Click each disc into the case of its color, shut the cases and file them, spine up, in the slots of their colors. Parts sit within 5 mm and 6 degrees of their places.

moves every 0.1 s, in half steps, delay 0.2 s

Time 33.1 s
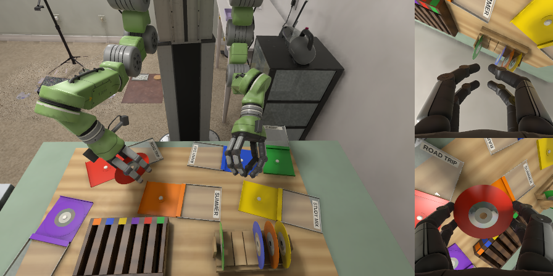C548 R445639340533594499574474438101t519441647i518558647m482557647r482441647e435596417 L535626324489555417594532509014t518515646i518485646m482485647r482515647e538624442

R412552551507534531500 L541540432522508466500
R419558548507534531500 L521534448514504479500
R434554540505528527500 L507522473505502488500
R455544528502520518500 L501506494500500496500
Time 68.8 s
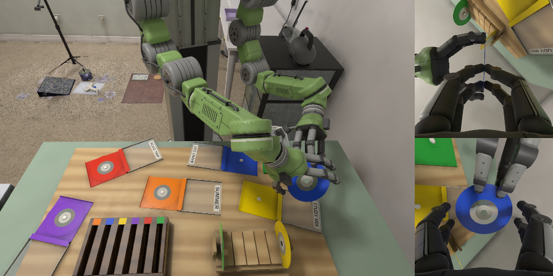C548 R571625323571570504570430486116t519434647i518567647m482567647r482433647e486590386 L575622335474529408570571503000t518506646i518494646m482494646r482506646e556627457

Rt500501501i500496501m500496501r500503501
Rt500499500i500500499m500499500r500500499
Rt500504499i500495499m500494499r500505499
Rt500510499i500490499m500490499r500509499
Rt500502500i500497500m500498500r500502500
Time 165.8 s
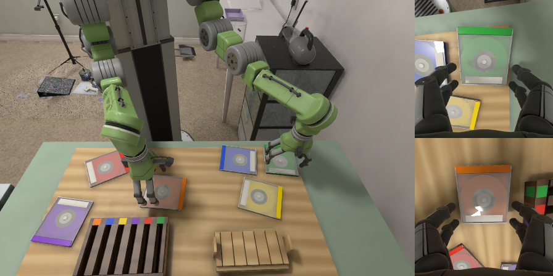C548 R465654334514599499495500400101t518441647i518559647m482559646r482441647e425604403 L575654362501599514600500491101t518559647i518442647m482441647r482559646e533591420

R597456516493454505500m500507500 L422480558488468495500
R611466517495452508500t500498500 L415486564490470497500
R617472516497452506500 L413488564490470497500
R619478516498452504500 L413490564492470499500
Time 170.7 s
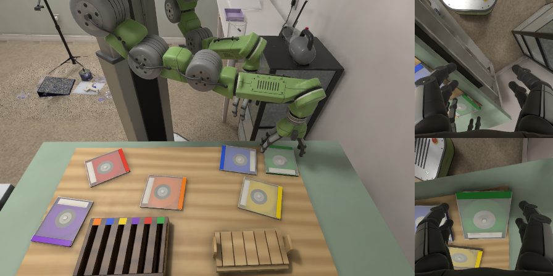C548 R576657376500600500600500491126t518429647i518572647m482571647r482429647e501589394 L547647421508599494561500579101t518559647i518442647m482441647r482559647e495607482

R496532502
R498522500
R498514500
R496508500t500504500i500498500m500497500r500502500
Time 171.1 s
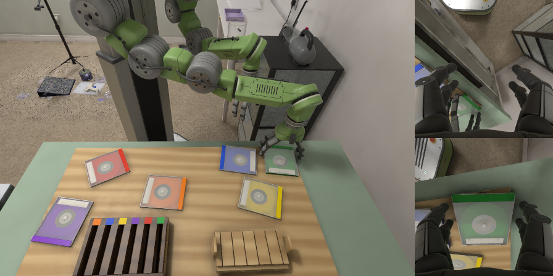C548 R576663376500600500600500491126t518429647i518572647m482571647r482429647e501591394 L547647421508599494561500579101t518559647i518442647m482441647r482559647e495607482

R496506502t500510500i500492500m500491500r500508500
Rt500513500i500489500m500488500r500512500
Ri500489500m500495500r500513501
R500506500t500503502i500498502m500496502r500506503
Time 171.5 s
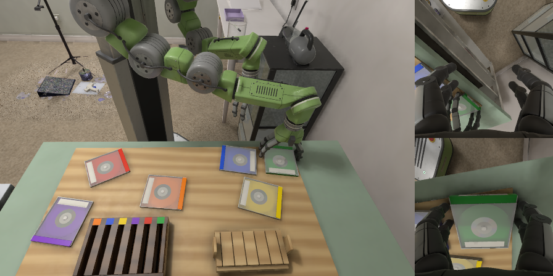C548 R576664376499600500600501491119t518432646i518566647m482566647r482430646e502591393 L547647421508599494561500579101t518559647i518442647m482441647r482559647e495607482

Rt500505503i500493503m500490503r500510504
Rt500506503i500491503m500488503r500512504
Rt500512502i500487502m500486502r500518503
R496506500t500513502i500487501m500485502r500519503
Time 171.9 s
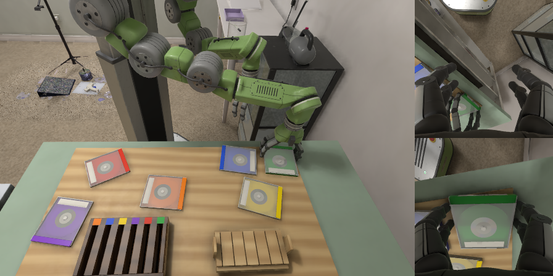C548 R577664376499600500600501491113t518434647i518563648m482563647r482432647e502590393 L547647421508599494561500579101t518559647i518442647m482441647r482559647e495607482

R496500500t500514502i500485501m500484502r500521503
R498490500t500514502i500483502m500482502r500521503
R498476500
R494460499500502496500
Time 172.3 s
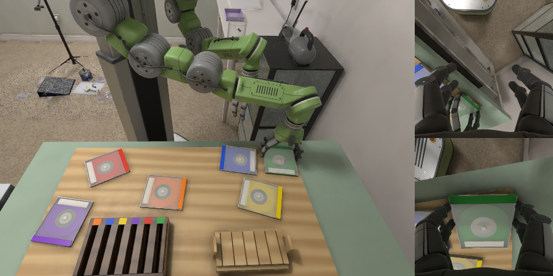C548 R576663376500600500600500491111t518435647i518563648m482562647r482435647e502591393 L547647421508599494561500579101t518559647i518442647m482441647r482559647e495607482

R479450490501512486500e456538500
R458444480502522476500e426568499
R431444463505530468500e396576494 Le502500498
R411444449508534465500
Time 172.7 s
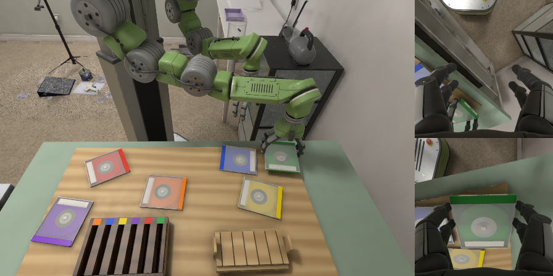C548 R573654374509600500598491483111t518435647i518563648m482563647r482435647e492598394 L547647421508599494561500579101t518559647i518442647m482441647r482559647e495606482

R397450441510536463500
R398454439514534463500
R398458437516532465500
R398462435517530468500
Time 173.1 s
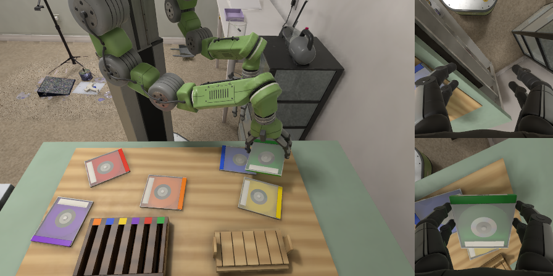C548 R554643362537593502584467458111t518435647i518563648m482563647r482435647e465611393 L547647421508599494561500579101t518559647i518442647m482441647r482559647e495607482

R398466433519530468500
R398468433520528466500e420526512
R396470433522526466500
R396472431523526468500i500481502m500480502r500518503
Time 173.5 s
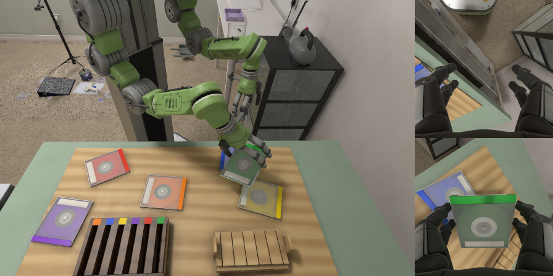C548 R533634348560580503563456436111t518435647i518563648m482563647r482435647e445617395 L547647421508599494561500579101t518559647i518442647m482441647r482559647e496607482

R399472429525524468500
R401476430525522466500
R401480428528522465500
R401482426530520465500
